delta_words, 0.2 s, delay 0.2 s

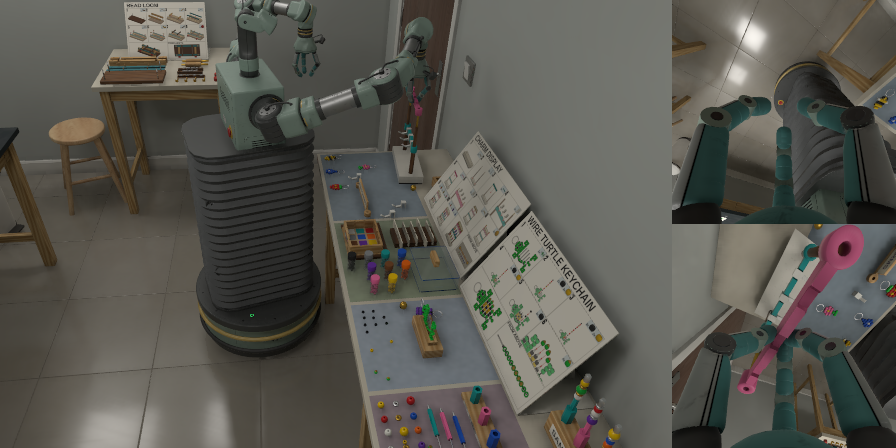R 298 780 1770, 4 100 1, -100 4 -3, 4, tips 0 -17 146, 5 4 146, -5 4 146. L -103 832 2122, 0 100 0, 95 0 -32, 32, tips 0 24 146, 21 -12 147, -21 -12 147. Base. Camera 1867, 2 61 80, 100 -3 0

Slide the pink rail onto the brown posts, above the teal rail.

R right 1 down 36 tipaway 0 open 1t500516492i481489486m519488486 Lt500500500i500500500m500500500 B500500500
